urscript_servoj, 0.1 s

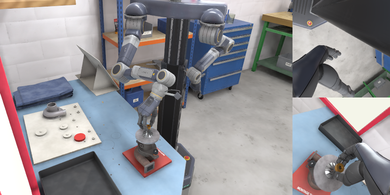R joints -6 50 -59 73 4 -100 86, 530 22 203, 0 0 -100, 87 -50 0, 19, tips 14 28 124, 24 63 125, 6 62 125, -10 43 56, -22 42 51. L joints -17 -63 -17 120 0 -103 0, -147 186 149, -91 39 -14, -2 29 96, 96, tips 15 12 123, 21 -106 124, 4 -106 125, -13 -107 122, -28 -104 102. Torso joints 675. Base. Camera 1377 268 869, -83 -25 -50, -31 95 3
servoj([-0.1117, 0.8687, -1.0322, 1.2772, 0.0699, -1.7510, 1.4959]) # right
rq_move(205) # right
set_thumb([0.014, 0.028, 0.124]) # right
set_index([0.024, 0.063, 0.125]) # right
set_middle([0.006, 0.062, 0.125]) # right
set_ring([-0.010, 0.043, 0.056]) # right
set_little([-0.022, 0.042, 0.051]) # right
servoj([-0.2984, -1.0909, -0.2992, 2.0898, -0.0082, -1.7988, 0.0037]) # left
rq_move(0) # left
set_thumb([0.015, 0.012, 0.123]) # left
set_index([0.021, -0.106, 0.124]) # left
set_middle([0.004, -0.106, 0.125]) # left
set_ring([-0.013, -0.107, 0.122]) # left
set_little([-0.028, -0.104, 0.102]) # left
set_torso([0.675])
set_base([0.000, 0.000, 0.0000])

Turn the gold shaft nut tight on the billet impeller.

servoj([-0.0085, 0.8516, -1.1025, 1.3692, 0.1129, -1.6424, 1.3295]) # right
rq_move(195) # right
set_thumb([0.014, 0.026, 0.124]) # right
set_index([0.024, 0.066, 0.125]) # right
set_middle([0.006, 0.065, 0.125]) # right
set_little([-0.021, 0.041, 0.052]) # right
servoj([-0.2980, -1.0908, -0.3003, 2.0903, -0.0089, -1.7995, 0.0045]) # left
set_base([0.000, 0.000, -0.0002])
